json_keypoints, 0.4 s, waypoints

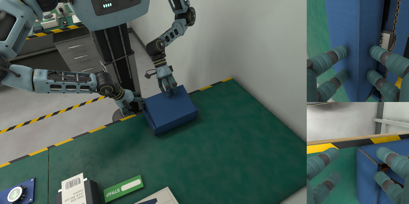R 310 -99 75, 7 41 -91, 14 90 42, 46, tips 19 -31 131, 19 31 131, -19 31 131, -19 -31 131. L 363 69 114, 67 -10 -74, -73 12 -67, 25, tips 19 22 130, 19 -19 130, -19 -19 130, -19 20 130. Base. Camera 724 -239 659, -53 31 -79, 56 83 -5
{"right": {"points": [300.9, -147.8, 183.8, 305.3, -128.1, 61.1, 314.4, -69.2, 88.4], "thumb": [18.5, -31.0, 131.2], "index": [18.6, 30.8, 131.3], "middle": [-18.6, 30.6, 131.1], "ring": [-18.6, -31.0, 131.1]}, "left": {"points": [283.4, 81.0, 203.2, 346.7, 71.7, 99.2, 379.7, 66.3, 129.6], "thumb": [18.6, 22.1, 130.0], "index": [18.6, -19.3, 130.0], "middle": [-18.6, -19.1, 130.4], "ring": [-18.6, 19.9, 129.8]}, "base": [0.0, 0.0, 0.000]}

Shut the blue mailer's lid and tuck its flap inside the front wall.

{"right": {"points": [295.6, -190.9, 229.8, 298.6, -174.0, 106.2, 308.4, -112.0, 133.9], "thumb": [18.5, -32.2, 131.2], "index": [18.6, 32.2, 131.3], "middle": [-18.6, 30.9, 131.4], "ring": [-18.6, -32.5, 131.1]}, "left": {"points": [314.4, 75.0, 203.7, 311.2, 75.6, 80.1, 368.8, 66.1, 93.0], "thumb": [18.5, 27.2, 131.1], "index": [18.6, -28.1, 131.2], "middle": [-18.6, -28.4, 130.8], "ring": [-18.6, 27.9, 131.1]}, "base": [-0.1, -0.1, 0.000]}
